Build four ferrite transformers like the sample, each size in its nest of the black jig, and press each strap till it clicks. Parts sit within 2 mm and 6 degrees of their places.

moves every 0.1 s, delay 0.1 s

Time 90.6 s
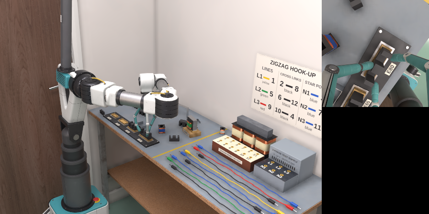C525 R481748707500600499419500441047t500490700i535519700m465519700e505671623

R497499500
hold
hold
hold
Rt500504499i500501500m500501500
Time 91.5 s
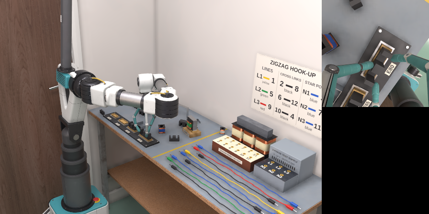C525 R480748707501600499419500441049t500489700i535520700m465521700e505671623

R500483500500499500500t500497500i503500500m497501500
R509480500500492500500t500493500i505502500m495503500
R520481499500484500500t500483500i509505500m491505500
R532486497500476500500t500475500i512508500m488507500
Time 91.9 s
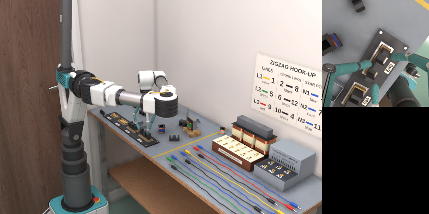C525 R483743707501600499424500435065t500478700i541523700m459523700e504669622

R541491495500471500500t500475499i512508499m488507499
R548495494500467500500i506504499m493504499
R552498493500465500500i501501500m499501500
R553501493500464500500i498499500m502499500
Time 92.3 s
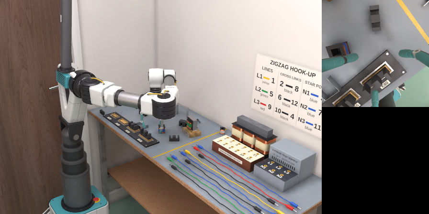C525 R496741705500600499447500415098t500454699i552530699m448530699e502669618

R552503494501464500500i497498500m504498500
R547507495501467500500i496498500m504498500e497501495
R540511496501470499500i496498500m504498500
R528514497500477499500i496498500m504498500
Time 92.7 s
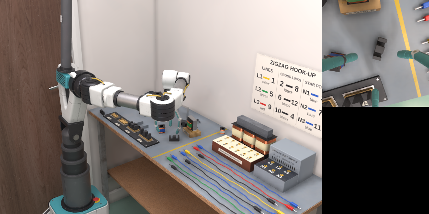C525 R513742703499600500483500401092t500453699i548528699m452528699e501670615

R516515498500484499500i496498500m504498500
R507511499500491499500i496498500m504498500
Ri496498500m504498500
Ri497498500m503498500
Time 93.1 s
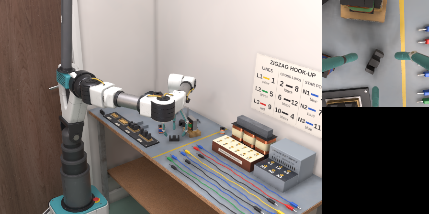C525 R519747702500600500501500400085t500453699i543525699m457525699e501671616

hold
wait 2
R497506501t500506500i495497500m505497500
R496513501500499500500t500511500i490495500m510495500
R496518501t500501500i499499500m501499500
